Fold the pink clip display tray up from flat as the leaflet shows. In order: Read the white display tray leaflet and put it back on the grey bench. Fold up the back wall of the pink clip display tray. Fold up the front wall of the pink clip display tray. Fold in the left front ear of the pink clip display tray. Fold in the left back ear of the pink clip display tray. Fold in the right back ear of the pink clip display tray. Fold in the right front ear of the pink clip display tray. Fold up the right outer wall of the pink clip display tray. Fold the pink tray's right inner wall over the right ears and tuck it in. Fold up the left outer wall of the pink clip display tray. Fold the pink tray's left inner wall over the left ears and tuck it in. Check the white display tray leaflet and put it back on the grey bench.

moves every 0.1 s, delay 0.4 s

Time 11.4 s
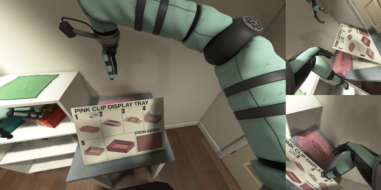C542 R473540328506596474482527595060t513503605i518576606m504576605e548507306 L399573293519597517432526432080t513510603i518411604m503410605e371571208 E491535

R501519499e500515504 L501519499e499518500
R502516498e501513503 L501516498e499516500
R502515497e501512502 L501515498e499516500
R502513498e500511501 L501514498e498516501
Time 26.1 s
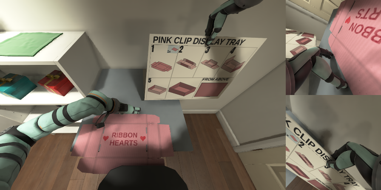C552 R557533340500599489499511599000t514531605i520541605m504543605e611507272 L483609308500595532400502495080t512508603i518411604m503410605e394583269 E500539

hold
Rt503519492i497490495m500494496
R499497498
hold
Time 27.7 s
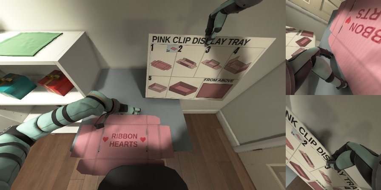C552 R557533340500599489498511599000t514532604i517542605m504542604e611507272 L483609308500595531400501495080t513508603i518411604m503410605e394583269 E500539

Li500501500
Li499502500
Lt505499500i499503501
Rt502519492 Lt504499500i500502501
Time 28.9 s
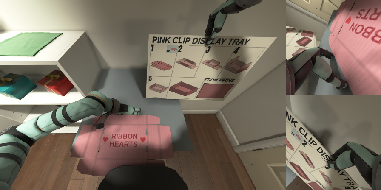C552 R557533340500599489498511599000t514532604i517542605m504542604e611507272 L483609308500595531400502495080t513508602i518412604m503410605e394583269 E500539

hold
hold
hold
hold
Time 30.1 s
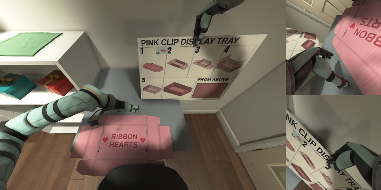C552 R543534339500599489499511599000t514532604i517542605m504542604e603504278 L479599306501597526400502498080t515510603i518411604m503410605e389573271 E500539

R479507499 L476476491489505500500
R487509500 L482481492491504500500
R494510503 L490489495495502501500
R499510507499500500500 L498496498498501501500
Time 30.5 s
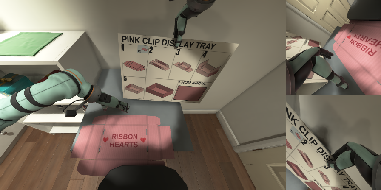C552 R527536339500599489499511599000t514532604i517542605m504542604e593502284 L467588302502600509400502506080t513510603i518411604m503410605e381559268 E500539

R501507513497500500500
R501504517496500501500
R501504518497500500500
R501504518497500500500
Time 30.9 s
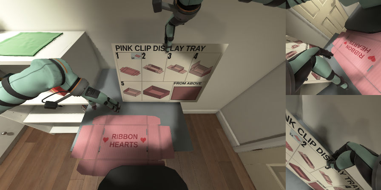C552 R523541341500599488499512599000t513532604i517542605m504542605e590504287 L462583299502600501400502509080t513510603i518411604m503410605e379555266 E500539

R500504516497500500500
R500505515497500500500 L500498499
R501506515497500500500
R501507514498500500500
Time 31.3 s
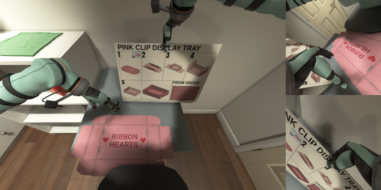C552 R523543349500598482499518598000t513532604i517542605m504542605e585507291 L463583299502600500400502509080t513510603i518411604m503410605e379555266 E500539

R501507514498500500500
R500506512497500500500
R500503506
R501501501
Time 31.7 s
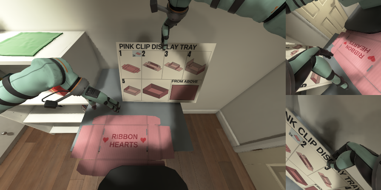C552 R523546357500597477499523597000t513532604i517542606m504543605e579510294 L462583300502600500400502509080t513510603i518411604m503410605e379554266 E500539

hold
hold
R501499498
hold
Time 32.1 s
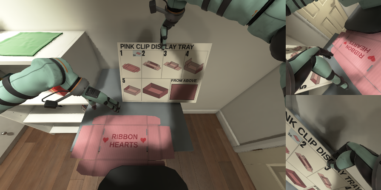C552 R523548360500596473499527596000t513532604i517542606m504543605e575512296 L462583299502600500400502509080t513510603i518411604m503410605e379554265 E500539

L501499499
L502499499
hold
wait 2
Rt501510497i500495498m500497499
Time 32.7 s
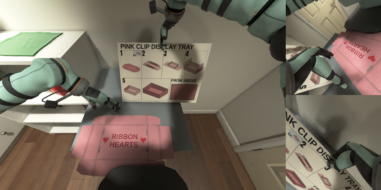C552 R523548360500596474499526596000t513532604i517542606m504543605e575513296 L463583299502600500400502509080t513510603i518411604m503410605e379555266 E500539

Rt501500500i500501500m500499500
Rt500499500m500501500
Rt500499500i499502501m500502500
Rt500499500m500503500
Rt500498499i500504500m500503500
Rt500492499i500513499m500510500
Rt500487500i500520497m500515500
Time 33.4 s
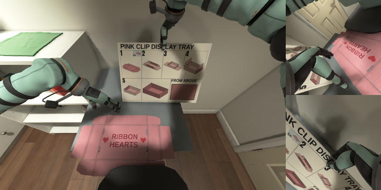C552 R523548360500597474499526596002t513529605i517543606m504544605e576513296 L463583299502600500400502509080t513510603i518411604m503410605e379555266 E500539

Rt500490501i501520497m500515500
Rt500495501i501508500
Rt500499500i501499501m500503500
Rm500499500
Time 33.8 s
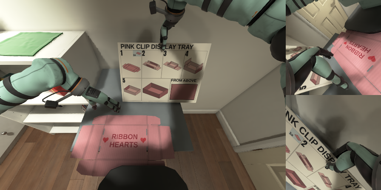C552 R523549360500597474499526597019t513523604i517555605m504554605e576513296 L463583299502600500400502509080t513510603i518411604m503410605e379555266 E500539

R501493500501500500500t500496499i500500501m500502500
R501482502502500500500
R500476502503500500500t500494500i500505500m500505500
R500476500504500500500i500504500m500504500
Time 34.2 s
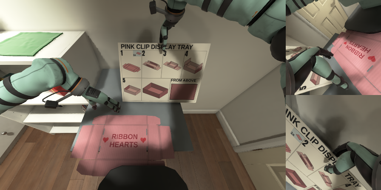C552 R523548360500597474499526597031t513518605i518562605m504562605e576513296 L463583300502600500400502509080t513510603i518411604m503410605e379555266 E500539

R501480493505500500500t500496500i500505500m500505500
R502486483505500500500t500496500i500504500m500504500
R502489473505500500500t500495500i500504500m500504500
R501488465505500500500t500494500i500505500m500505500
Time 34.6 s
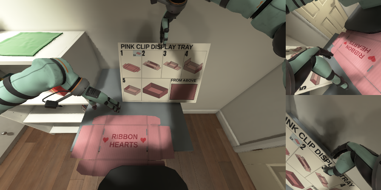C552 R523540362500598478499522598041t513513604i518566605m504566605e574509295 L463583299502600500400502509080t513510603i518411604m503410605e379555266 E500539

R501489464505500500500e521486484
R501491469504500500500t500495500i500504500m500505500
R501494479502500500500t500497500m500503500
R501498491
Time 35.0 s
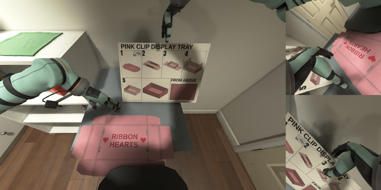C552 R523535351500599487499513599051t513508604i518571606m504571605e583504290 L463583299502600500400502509080t513510603i518411604m503410605e379555266 E500539

R501499498500500501500
hold
hold
B497501500
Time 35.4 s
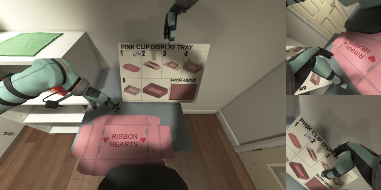C552 R524533343500600491499509600059t513503604i518575606m504575605e588501286 L463583300502600500400502509080t513510603i518411604m503410605e379555266 E500539

B489504500
B477507501
B465511501
B456514501
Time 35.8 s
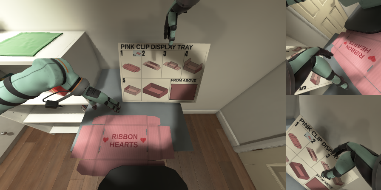C552 R523533343499600491499509600059t513503604i518575606m504575605e588501285 L463583299502600500400502509080t513510603i518411604m503410605e379555265 E500539

B449516501
B444518502
B441519502
B442519501
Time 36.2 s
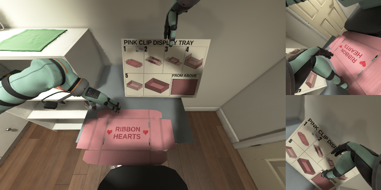C552 R523533342499600491499509600059t513503604i518575606m504575605e588500284 L463583299502600500400502509080t513510603i518411604m503410605e379554265 E500539

B446518501
B451515502
B459513502
B470510501
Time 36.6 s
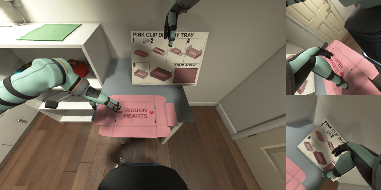C552 R524533343499600491499509600059t513503604i518575606m504575605e588501286 L463583300502600500400502509080t513510603i518411604m503410605e379555266 E500539

B481506500
hold
hold
hold
